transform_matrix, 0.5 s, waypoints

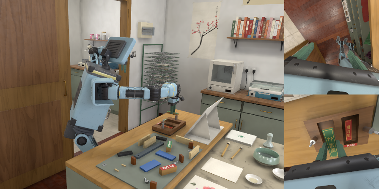R 614 -150 133, -1 0 -100, -77 -63 1, 29. L 305 374 401, 0 0 -100, 0 -100 0, 110. Base. Camera -164 -1739 742, 29 92 -26, 96 -29 4
right matrix: 0.635 -0.773 -0.012 0.614 -0.773 -0.635 -0.005 -0.150 -0.004 0.012 -1.000 0.133; gripper: 0.029
left matrix: 1.000 0.000 0.001 0.305 0.000 -1.000 0.000 0.374 0.001 0.000 -1.000 0.401; gripper: 0.110
base: 0.000 0.000 0.000

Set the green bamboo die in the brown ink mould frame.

right matrix: 0.614 -0.789 -0.001 0.622 -0.789 -0.614 0.001 -0.145 -0.001 0.000 -1.000 0.074; gripper: 0.023
left matrix: 1.000 0.000 0.001 0.305 0.000 -1.000 -0.001 0.373 0.001 0.001 -1.000 0.402
